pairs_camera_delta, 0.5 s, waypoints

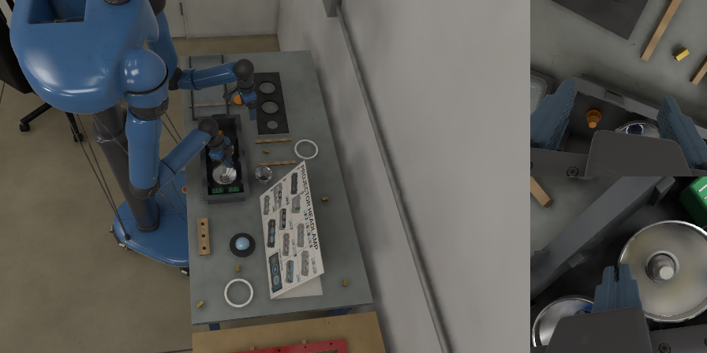R -147 -52 1793, 28 57 77, -37 81 -46, 3. L -68 -278 1808, 4 53 84, 38 77 -51, 86. Base. Camera 1587, 6 -51 -86

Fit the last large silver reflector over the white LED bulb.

R: position x=+0 y=+1 z=+2 rotation rx=-0.1 ry=-0.1 rz=+0.0 grip=+11 | L: position x=+1 y=+0 z=-1 rotation rx=+0.1 ry=-0.3 rz=+0.2 | base forward=+0 left=+0 turn_left=+0.0
